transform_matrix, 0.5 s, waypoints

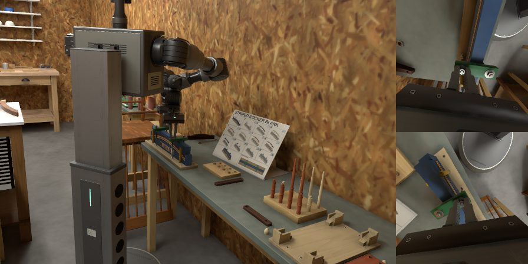R 353 -120 149, 0 0 -100, -56 83 0, 12. L 547 20 149, 0 1 -100, -75 67 0, 12. Base. Camera -1223 -903 667, 89 36 -27, 39 -92 5
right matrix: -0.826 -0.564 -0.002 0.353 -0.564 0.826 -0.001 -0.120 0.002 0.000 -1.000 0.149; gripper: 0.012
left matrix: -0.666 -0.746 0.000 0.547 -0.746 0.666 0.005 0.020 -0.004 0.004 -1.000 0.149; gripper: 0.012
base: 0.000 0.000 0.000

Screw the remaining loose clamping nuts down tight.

right matrix: -0.746 -0.666 -0.002 0.353 -0.666 0.746 -0.001 -0.120 0.002 0.001 -1.000 0.149; gripper: 0.027
left matrix: -0.566 -0.824 -0.002 0.547 -0.824 0.566 0.005 0.020 -0.003 0.004 -1.000 0.149; gripper: 0.027
